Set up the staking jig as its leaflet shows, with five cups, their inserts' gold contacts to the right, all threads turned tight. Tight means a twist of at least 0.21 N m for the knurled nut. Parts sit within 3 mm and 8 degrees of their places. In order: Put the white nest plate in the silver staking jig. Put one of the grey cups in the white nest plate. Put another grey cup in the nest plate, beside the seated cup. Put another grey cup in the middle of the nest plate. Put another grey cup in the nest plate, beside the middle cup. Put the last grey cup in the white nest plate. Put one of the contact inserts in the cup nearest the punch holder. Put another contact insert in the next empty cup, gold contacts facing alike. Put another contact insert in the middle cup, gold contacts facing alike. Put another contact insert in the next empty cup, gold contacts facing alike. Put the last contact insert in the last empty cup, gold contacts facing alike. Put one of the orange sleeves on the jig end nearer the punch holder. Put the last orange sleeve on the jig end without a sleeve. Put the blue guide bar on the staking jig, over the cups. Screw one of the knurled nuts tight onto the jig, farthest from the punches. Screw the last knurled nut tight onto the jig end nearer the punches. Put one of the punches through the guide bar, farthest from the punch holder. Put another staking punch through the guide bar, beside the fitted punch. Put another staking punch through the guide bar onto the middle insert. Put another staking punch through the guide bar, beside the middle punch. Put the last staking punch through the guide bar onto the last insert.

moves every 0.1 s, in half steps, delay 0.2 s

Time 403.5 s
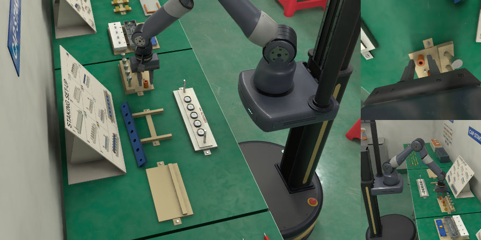C546 R469781572500600500403500474034e522656562

R502498501500500500466
hold
hold
hold
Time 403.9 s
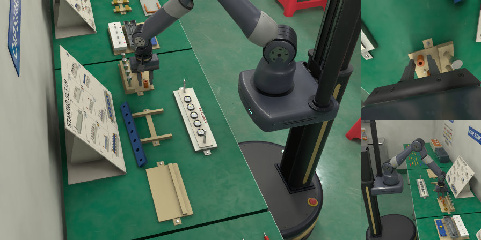C546 R469781572500600500403500474025e522656562

hold
hold
R503484499
R503466499
R508440497
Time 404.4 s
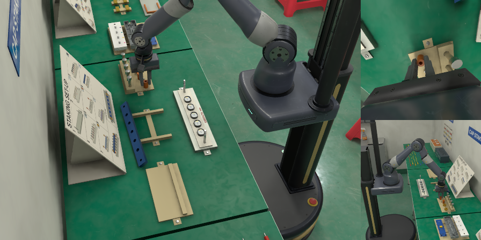C546 R469780572500600500403500474019e523655562

R518422495
R540422485
R559434476
R573458470
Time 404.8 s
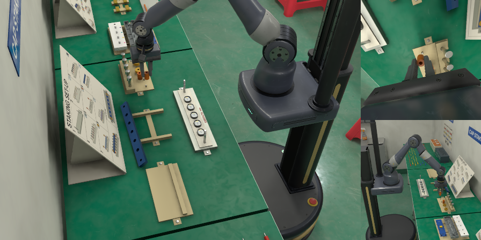C546 R473765571500600500403500474019e533645560

R586478465
R592492463
R587498463498500499500
R571502471
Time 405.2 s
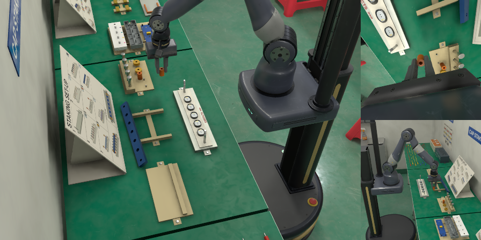C546 R491759563500600501403500474019e546635556

R551504479
R530504487
R513502495
hold
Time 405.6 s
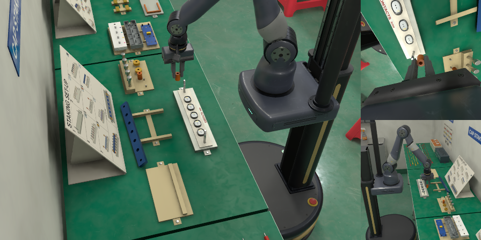C546 R503759558500600500403500474019e553632553

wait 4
R499500502
hold
hold
R502500501
